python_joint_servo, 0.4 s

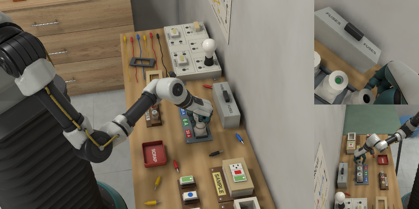R joints 2 28 96 2 -70 46, 443 -448 64, 0 0 -100, 77 -64 0, 17, tips 16 24 124, 15 68 125, 7 44 64, -10 41 57, -21 41 52. Torso joints 423. Base. Camera -320 -1013 1093, 50 51 -70, 66 -74 -7
arm.servo_j([0.034, 0.481, 1.678, 0.029, -1.226, 0.794])
arm.gripper.move(0.017)
arm.move_thumb(0.016, 0.024, 0.124)
arm.move_index(0.015, 0.068, 0.125)
arm.move_middle(0.007, 0.044, 0.064)
arm.move_ring(-0.010, 0.041, 0.057)
arm.move_little(-0.021, 0.041, 0.052)
torso.move(0.423)
base.move(0.000, 0.000, 0.000)

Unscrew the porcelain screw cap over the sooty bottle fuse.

arm.servo_j([-0.038, 0.758, 1.677, 0.764, -0.962, -0.015])
arm.gripper.move(0.002)
arm.move_thumb(0.015, 0.040, 0.120)
arm.move_index(0.017, 0.052, 0.120)
arm.move_middle(0.007, 0.045, 0.062)
arm.move_ring(-0.011, 0.042, 0.056)
arm.move_little(-0.022, 0.042, 0.051)
